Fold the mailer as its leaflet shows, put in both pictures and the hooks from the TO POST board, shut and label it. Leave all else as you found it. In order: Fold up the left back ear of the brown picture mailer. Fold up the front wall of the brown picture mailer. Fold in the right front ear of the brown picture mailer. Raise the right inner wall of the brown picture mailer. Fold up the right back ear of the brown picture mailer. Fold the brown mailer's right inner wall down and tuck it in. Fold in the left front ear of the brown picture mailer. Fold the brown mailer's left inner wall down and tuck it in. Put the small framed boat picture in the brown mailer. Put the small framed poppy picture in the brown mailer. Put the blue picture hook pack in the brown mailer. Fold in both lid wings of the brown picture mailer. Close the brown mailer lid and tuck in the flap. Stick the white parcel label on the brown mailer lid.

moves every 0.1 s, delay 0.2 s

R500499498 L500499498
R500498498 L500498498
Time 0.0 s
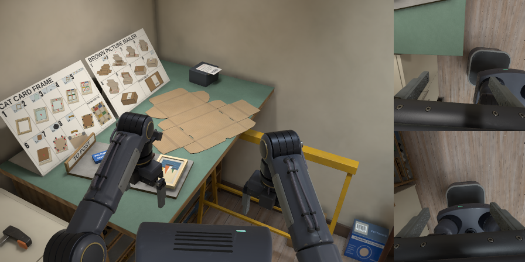C536 R547680404500600500585500447110e562654334 L467686431500600500585500447110e445653360

R501494499e500495500 L500494499e500495500
R501489499e500488500 L501488499e500488500
R501483499e501482499 L501483498e500482499
R500479498e500479500 L500479498e500480500
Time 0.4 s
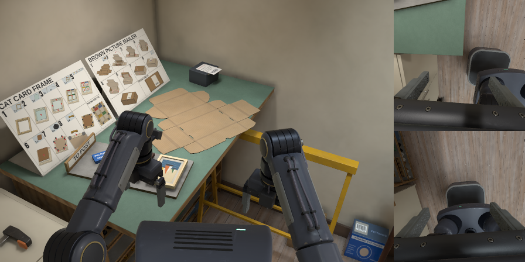C536 R548678404500600500585500447110e562651334 L467684431500600500585500447110e445651360

R500475498e499479501 L500474498e500479501
R500473498e499480503 L500472499e501479502
R500475499e499480502 L500475499e500479501
R501479499e500479500 L501479499e500479500
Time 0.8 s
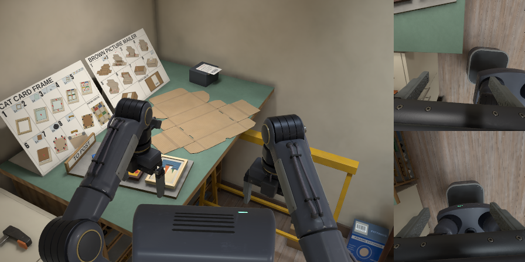C536 R547667404500600500585500447110e562643335 L467673430500600500585500447110e446642360

R500479498e500479499 L501479498e500479500
R500477498e500479500 L500477498e500479500
R500479498e500479499 L500479498e500479499
R501479499e500479500 L500479499e500479500
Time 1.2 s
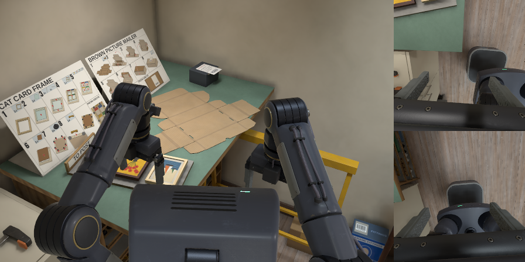C536 R547658404500600500585500447110e562634335 L467664430500600500585500447110e445633361

R501478499e500479500 L501478499e500479500
R500478498e500479500 L501477498e500479500
R500480498e501479499 L500479498e500479499
R500478498e500479500 L500478498e500479500
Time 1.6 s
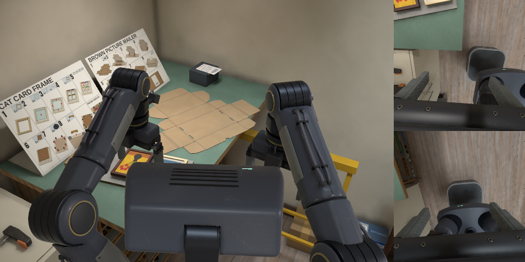C536 R547649404500600500585500447110e562625335 L467655431500600500585500447110e446624361

R501478498e500479500 L500478498e500479500
R500479498e500478499 L501479499e500479500
R500478498e500479500 L501478499e500479500
R500477499e500479500 L501477498e500479500
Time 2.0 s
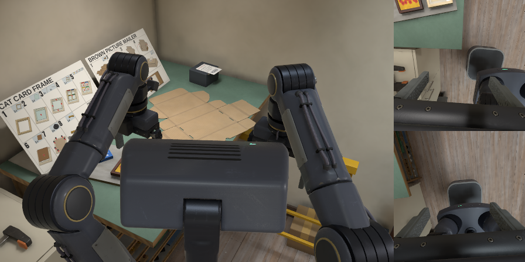C536 R547640404500600500585500447110e562616335 L467646431500600500585500447110e446615361

R501478499e500478500 L500478498e500479499
R501480498e501478499 L500480498e500478499
R500484498e502478497 L500483498e499479498
R500489498e502482497 L500488498e499484498
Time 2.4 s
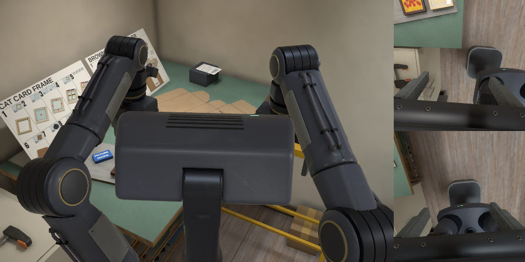C536 R547631404500600500585500447110e562606335 L467637431500600500585500447110e446605360

R501493498e501491498 L500493498e500491499
hold
hold
hold
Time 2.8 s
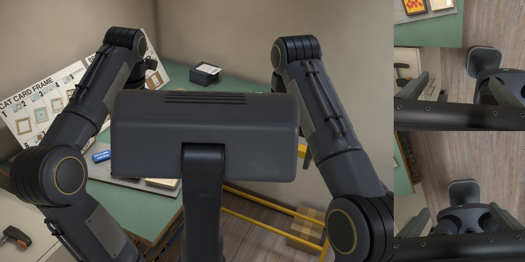C536 R548628404500600500585500447110e562601334 L467634431500600500585500447110e445601360

R500499498
B502499502
B505497506
B511493512
L502499499 B516490519
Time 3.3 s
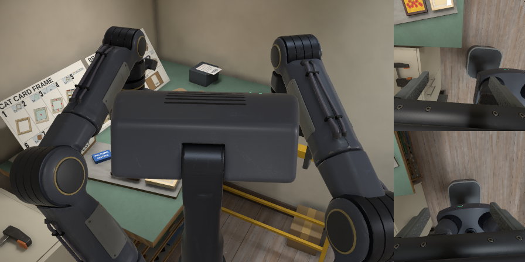C536 R547628404500600500585500448110e563602335 L467634431500600500585500448110e446601360

B521487525
B526485530
B531482536
B535479541
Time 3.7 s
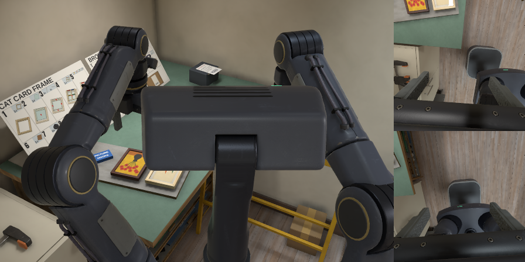C536 R550628411500600500589500454110e571602343 L468634432500600500589500454110e452601360

B540476546
B545475550
B548473554
B552471560
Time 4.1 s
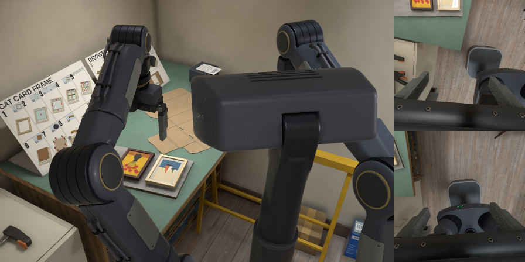C536 R555628426500600500594500466110e583602360 L470634435500600500594500466110e464601362

B554470563
B557469565
B561466569
B563466571
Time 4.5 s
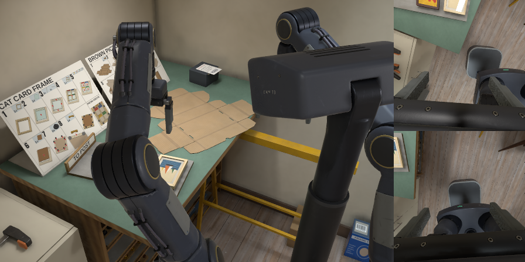C536 R556628446500600500599500484110e597602387 L472634439500600500599500484110e479601366

B564465573
B564465572
B566464575
B565465573
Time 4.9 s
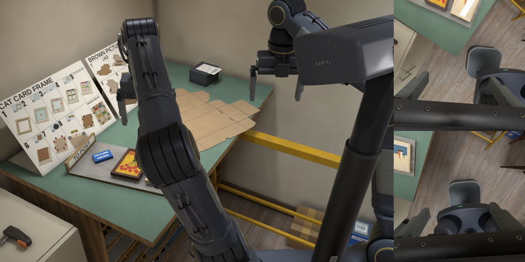C536 R554628470500600500600500506110e606602421 L473634445500600500600500506110e496601375

B566465574
B564465573
B563465572
B563465572
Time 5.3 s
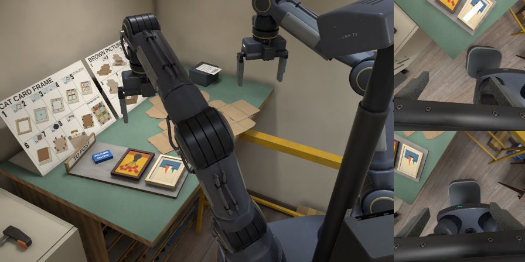C536 R547628493500600500596500527110e608602457 L473634452500600500596500527110e510601388

B561467569
B559468567
B557469564
B552471559
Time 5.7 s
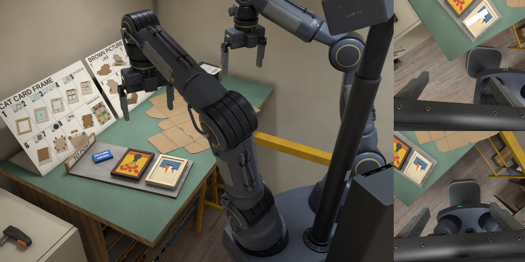C536 R535628513500600500588500547110e602602490 L471634457500600500588500547110e521601403

B549472556
B545474553
B541477547
B537479543
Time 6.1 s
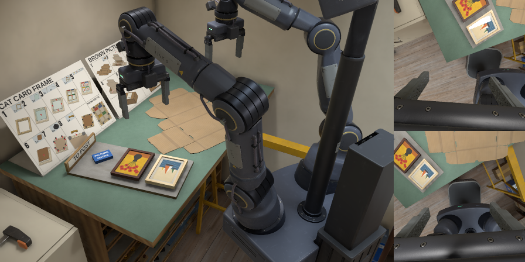C536 R523628527500600500579500561110e593602516 L469634461500600500579500561110e528601416

B532481537
B527484532
B522487526
B517490520
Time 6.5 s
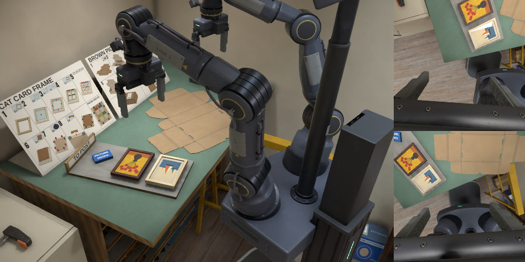C536 R513628535500600500572500570110e584602532 L467634464500600500572500570110e531601425

B513492514
B507495508
hold
hold
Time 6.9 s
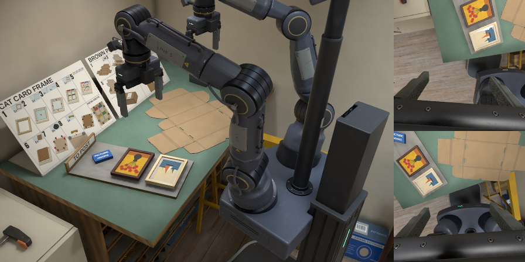C536 R509628538500600500568500573110e580602538 L466634465500600500569500573110e532601429

hold
hold
hold
hold
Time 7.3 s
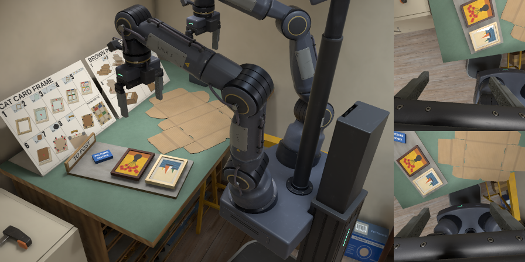C536 R509628538500600500568500573110e580602538 L467634464500600500568500573110e532601429

hold
R502506505500497501480 L502505508500500500460
R502515511500493502500 L501512518500501501460
R501525519500489504500 L500521531499502501460
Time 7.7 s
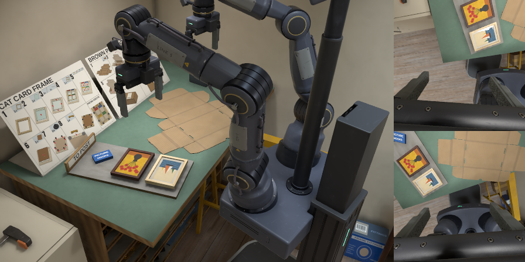C536 R509629538500600500567500574110e581601539 L467635465500600500568500573110e531601429

R501533524500486505500 L499527539499502501500
R501541529500482506500 L498533546499502501500
R500544532500479507500 L498535550499502502460
R500545533500479508500 L499536551499502502460
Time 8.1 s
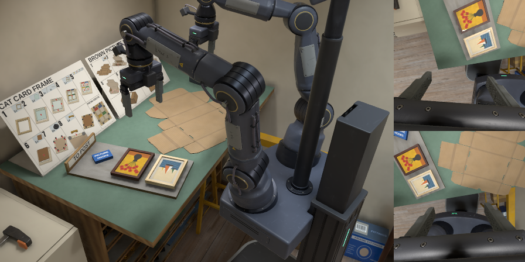C536 R508643548493600499550504586090e589600545 L465647481499600498570502571086e525601432

R501546532501478508500 L499536551500502502460
R501545531501478508500 L498535550500502502460
R500546532501478508500 L498536551499503502460
R500546532500478508500 L498536551499503501472
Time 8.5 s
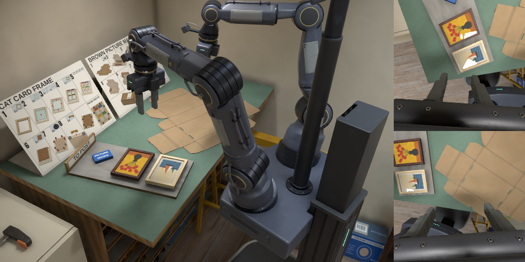C536 R508663562483598496519507598090e595600553 L464662503496600497572505569028e513602442

R500547532500477508500 L498536551500502501500
R500545530501478508500 L498535550500502502500
R501545531501478508500 L498536550499502502500
R501545531501478507500 L498536550499502502500
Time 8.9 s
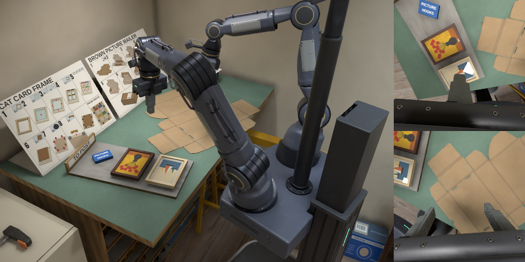C536 R508684576474596489486507599090e595603561 L463678525495600495575507566000e499607458

R501545531501478507500 L497535549500503502500
R501545530500479507500 L497535550500503502500
R501545529500481507500 L497535550499502502500
R501547523501484506500 L497536551499502502500
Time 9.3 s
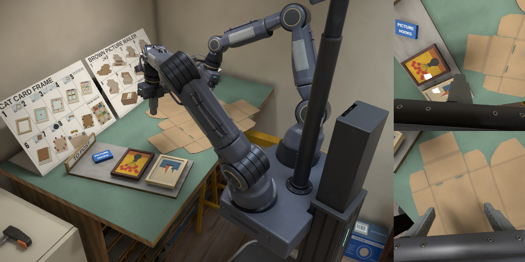C536 R508703589469593480455504589090e590611574 L462694547492599494577510563000e491616478

R501546515501489504500 L497536549499502502500
R501540507 L497538546500502502500
R501533502 L497540542500502501500
R500522499 L498542527500502501500
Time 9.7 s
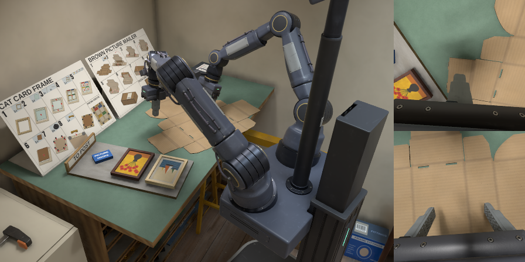C536 R508723597468591475440501580090e585622586 L461710569490599492578513561000e488630501

R500514498 L499542511
R501509498 L499534502
R501508499 L500523499
R501508499e494505502 L501515499e495511502
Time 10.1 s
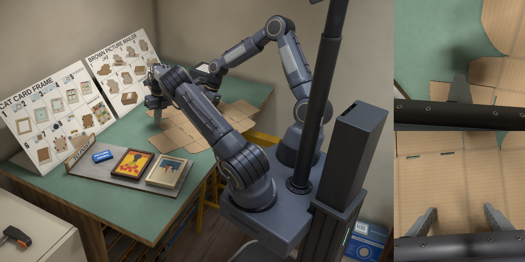C536 R508731597468591476440500580090e582626589 L461728577489599491579514559000e487642510

R501510499e493506502 L501511500
R501511499e494506503 L499506500
Re495506503
hold
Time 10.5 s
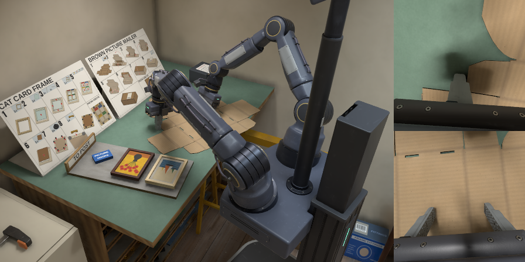C536 R508731597467591476440500580090e582626589 L461733577489599492579514559000e486645511

hold
L501500501
L503500503
L505500504
L506500504
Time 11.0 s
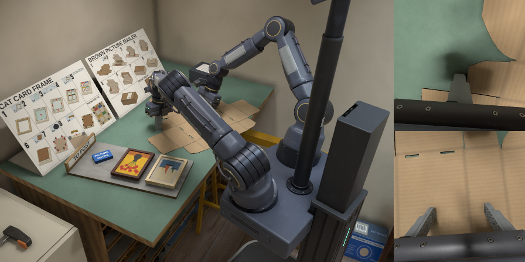C536 R508731597467591476440500580090e582626589 L461733577489599492579514559000e486645512

L505498503500501501500
L503496502499501501500
L503491502499500501500
L504488502499500501500
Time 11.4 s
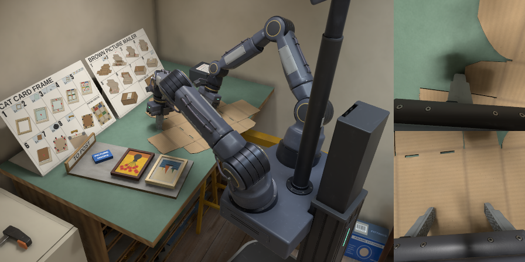C536 R508731597467591476440500580090e582626589 L462732578487599491579516559000e488645513

L505483503
L508481505
L511479508
L514479510
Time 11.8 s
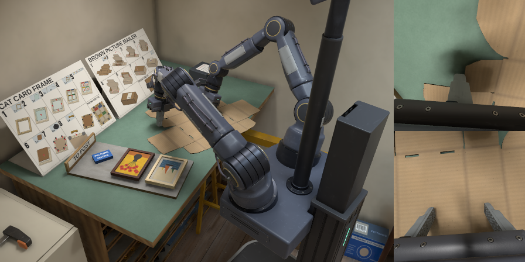C536 R508731597467591476440500580090e582626589 L463727579486598489579518559000e489643513

L519482513
L522487515502500498500
L524493517504501496500
L525500518505501494500
